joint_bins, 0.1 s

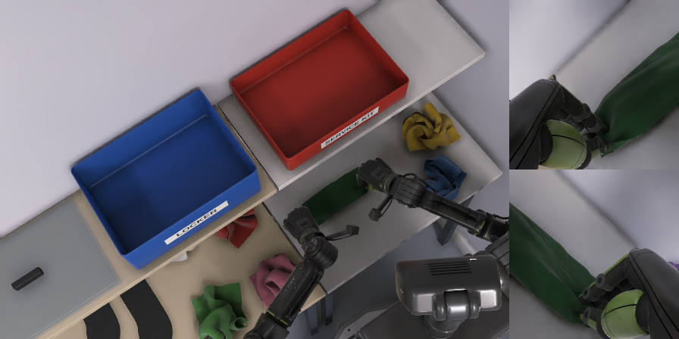R joints 6 28 -25 116 8 -65 29, 465 -177 21, 17 1 -98, 98 13 17, 0, tips 17 40 124, 26 51 126, 3 50 126, -12 47 122, -28 50 109. L joints 35 25 -67 108 1 -76 63, 464 33 21, 16 -2 -99, -98 14 -16, 0, tips 16 -40 125, 22 -53 126, 4 -48 125, -13 -48 122, -28 -49 109. Torso joints 429. Base. Camera -57 321 1932, 36 -13 -92, -55 -83 -10

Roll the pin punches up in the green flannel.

127 128 128 129 127 129 128 31 127 118 130 129 134 129 128 134 128 128 131 128 128 134 128 127 128 128 129 128 128 128 30 127 138 130 128 120 129 128 122 129 128 124 128 128 124 128 128 128 128 128
